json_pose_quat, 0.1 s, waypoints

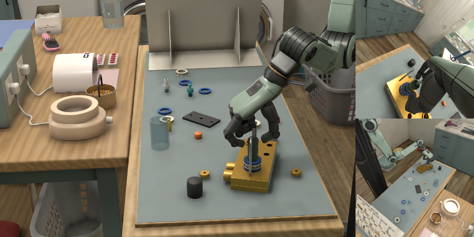R 522 291 113, -6 -3 -100, 99 -9 -5, 26, tips 22 25 129, 23 85 131, 8 54 76, -13 51 69. Base. Camera 1059 1447 808, -26 -86 -44, -95 31 -3
{"arm": {"position": [0.522, 0.291, 0.113], "rotation": [0.008, -0.736, -0.676, 0.032], "gripper": 0.026, "thumb": [0.022, 0.025, 0.129], "index": [0.023, 0.085, 0.131], "middle": [0.008, 0.054, 0.076], "ring": [-0.013, 0.051, 0.069]}, "base": [0.000, 0.000, 0.000]}

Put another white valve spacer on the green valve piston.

{"arm": {"position": [0.522, 0.291, 0.112], "gripper": 0.032, "thumb": [0.021, 0.020, 0.133], "index": [0.022, 0.092, 0.134], "middle": [0.008, 0.053, 0.082], "ring": [-0.013, 0.050, 0.074]}, "base": [0.001, 0.000, 0.000]}
